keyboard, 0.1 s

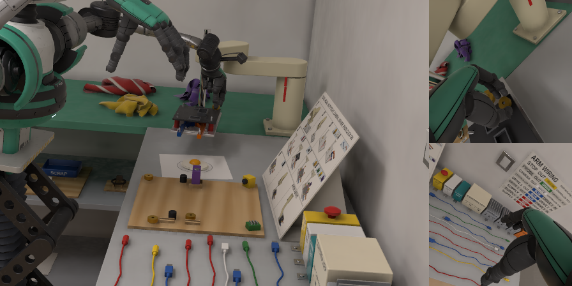R -94 257 1175, 0 100 0, 100 0 -7, 96, tips 15 -12 123, 21 106 124, 4 106 125, -13 107 122, -28 104 102. L 52 574 2195, 1 100 0, -24 0 -97, 21, tips 18 -28 125, 24 -62 125, 7 -66 125, -9 -40 58, -22 -41 53. Base. Camera 713, 2 31 95, 100 -8 0

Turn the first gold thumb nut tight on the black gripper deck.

L> q9 z10 thumb -1 2 0 index 0 -3 0 middle 0 -1 0 ring 0 0 1 little 0 1 1
